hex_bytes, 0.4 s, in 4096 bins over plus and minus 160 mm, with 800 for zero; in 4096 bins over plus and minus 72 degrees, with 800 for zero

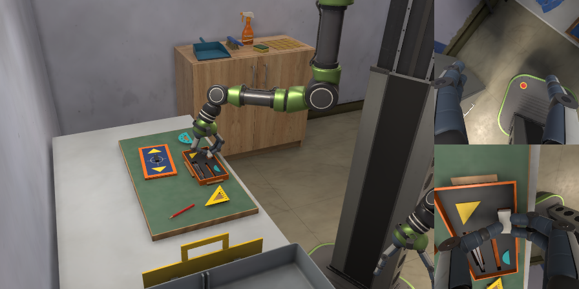R -31 748 1226, 12 99 6, 92 -14 38, 9, tips 0 -13 129, 12 13 130, -12 13 131. L 530 867 748, -9 88 -47, -84 19 51, 126, tips 0 75 145, 12 -74 147, -12 -74 147. Camera 1555, 0 50 87, 100 0 0

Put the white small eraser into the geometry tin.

8057FD81E800800800FFF8008008008007F4808800800800800800800800800800000800800800800800800800800800
